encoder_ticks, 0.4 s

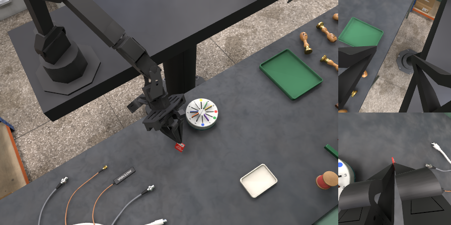R joints 31 16 120 111 -25 56, 492 -307 865, 65 -7 -75, 41 -81 43, 1. L joints 39 -11 127 34 36 118, 308 181 974, 19 -58 -79, -97 -22 -7, 66. Camera 729 -428 1538, -42 19 -89, 53 85 -7
2398,2225,3415,3307,1762,2687,1,2493,1921,3492,2438,2461,3385,66

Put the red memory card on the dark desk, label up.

2388,2272,3419,3183,1768,2792,0,2493,1921,3492,2438,2461,3385,66
